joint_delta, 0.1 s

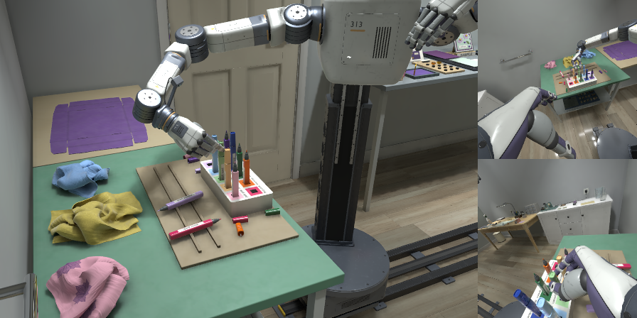R joints 51 77 -69 68 -28 77 138, 451 -432 960, -38 68 -62, 86 50 2, 3, tips 15 33 124, 16 59 126, 7 44 68, -10 41 61, -21 40 55. L joints -34 133 60 113 145 -55 5, 401 79 1254, -31 -16 -94, -60 80 6, 96, tips 15 12 123, 21 -106 124, 4 -106 125, -13 -107 122, -28 -104 102. Torso joints 727. Base. Camera 1503 -284 1456, -89 -8 -45, -9 100 0

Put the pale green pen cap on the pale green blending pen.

R499499500499500500499501t500498500i500502500m500500500r500500500l501500500 B500500500
